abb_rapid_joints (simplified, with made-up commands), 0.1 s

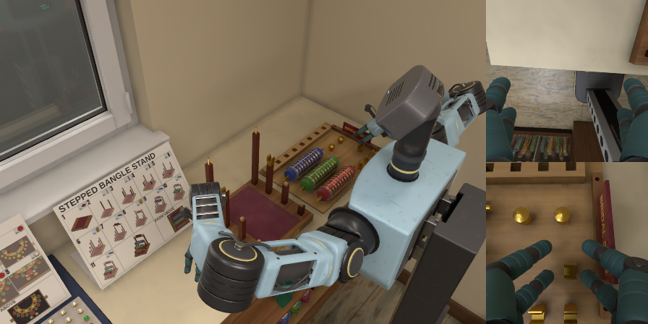R joints 63 99 -104 85 -54 18 -127, 398 -615 88, 57 -3 -82, -6 -100 0, 30, tips 19 -23 131, 19 23 131, -19 22 131, -19 -23 131. L joints -17 121 11 129 -71 66 -48, 368 299 256, 0 0 -100, 0 -100 0, 112, tips 19 66 131, 19 -66 131, -19 -66 131, -19 66 131. Torso joints 812. Base. Camera -126 751 1174, 48 -57 -66, -76 -65 0
T_ROB_R: MoveAbsJ [62.7,98.9,-103.5,85.5,-53.7,17.9,-127.4], v10, fine, tool0;
T_ROB_R: g_MoveTo 29.6;
T_ROB_R: Set_thumb [18.6,-22.8,131.1];
T_ROB_R: Set_index [18.6,22.9,131.3];
T_ROB_R: Set_middle [-18.6,22.4,130.7];
T_ROB_R: Set_ring [-18.6,-22.7,130.7];
T_ROB_L: MoveAbsJ [-16.9,120.5,11.1,128.5,-70.6,66.3,-48.0], v10, fine, tool0;
T_ROB_L: g_MoveTo 111.7;
T_ROB_L: Set_thumb [18.6,66.1,131.0];
T_ROB_L: Set_index [18.6,-66.2,131.0];
T_ROB_L: Set_middle [-18.6,-66.2,131.0];
T_ROB_L: Set_ring [-18.6,66.2,131.0];
Set_torso [812.2];
Set_base [0.0,0.0,0.0];

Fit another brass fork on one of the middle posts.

T_ROB_R: MoveAbsJ [63.6,98.0,-105.2,83.6,-50.3,17.7,-130.9], v80, fine, tool0;
T_ROB_R: g_MoveTo 29.8;
T_ROB_R: Set_thumb [18.6,-23.1,131.4];
T_ROB_R: Set_index [18.6,23.2,131.3];
T_ROB_R: Set_middle [-18.6,21.8,130.2];
T_ROB_R: Set_ring [-18.6,-22.6,130.8];
